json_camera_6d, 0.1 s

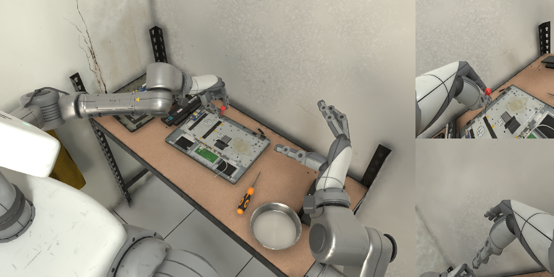R 192 -22 731, -50 -58 65, 75 -66 -2, 104, tips 9 -10 133, 25 112 135, 7 113 135, -11 113 131. L 43 -96 1115, 38 61 70, -79 61 -11, 1, tips 17 -38 134, 18 -63 137, 7 -48 69, -11 -36 71. Camera 951, -5 -64 -77
{"right": {"position": [0.192, -0.022, 0.731], "rotation": [-0.443, -0.477, -0.760, 0.747, -0.664, -0.018], "gripper": 0.104, "thumb": [0.009, -0.010, 0.133], "index": [0.025, 0.112, 0.135], "middle": [0.007, 0.113, 0.135], "ring": [-0.011, 0.113, 0.131]}, "left": {"position": [0.043, -0.096, 1.115], "rotation": [0.489, 0.508, -0.709, -0.787, 0.607, -0.108], "gripper": 0.001, "thumb": [0.017, -0.038, 0.134], "index": [0.018, -0.063, 0.137], "middle": [0.007, -0.048, 0.069], "ring": [-0.011, -0.036, 0.071]}}

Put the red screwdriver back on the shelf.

{"right": {"position": [0.192, -0.022, 0.731], "rotation": [-0.443, -0.476, -0.760, 0.746, -0.665, -0.019], "gripper": 0.104, "thumb": [0.009, -0.010, 0.133], "index": [0.025, 0.112, 0.135], "middle": [0.007, 0.113, 0.135], "ring": [-0.011, 0.113, 0.131]}, "left": {"position": [0.070, -0.071, 1.102], "rotation": [0.421, 0.643, -0.640, -0.843, 0.538, -0.013], "gripper": 0.000, "thumb": [0.022, -0.056, 0.128], "index": [0.021, -0.041, 0.128], "middle": [0.007, -0.047, 0.069], "ring": [-0.011, -0.037, 0.070]}}
